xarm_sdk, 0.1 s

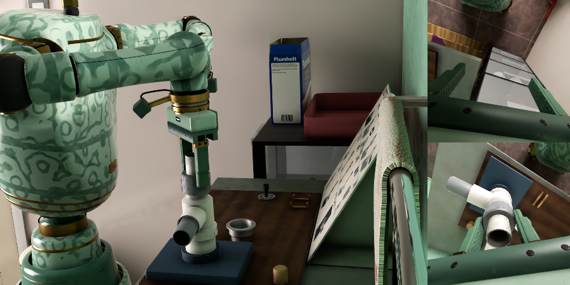R 446 -404 189, 0 0 -100, -57 82 0, 50. L 365 192 153, 0 0 -100, 0 100 0, 110. Base. Camera 634 -1375 514, -15 95 -26, 99 14 -6
right.set_servo_cartesian([446.4, -403.9, 188.5, -179.9, -0.1, -145.6])
right.set_gripper_position(389)
left.set_servo_cartesian([364.6, 191.6, 153.2, -179.9, 0.1, -180.0])
left.set_gripper_position(850)
base.move(0.0, 0.0, 0.0)

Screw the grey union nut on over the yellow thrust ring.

right.set_servo_cartesian([445.9, -404.1, 189.0, -180.3, 0.1, -162.9])
right.set_gripper_position(313)
left.set_servo_cartesian([364.2, 191.4, 153.4, -180.0, 0.0, -180.0])
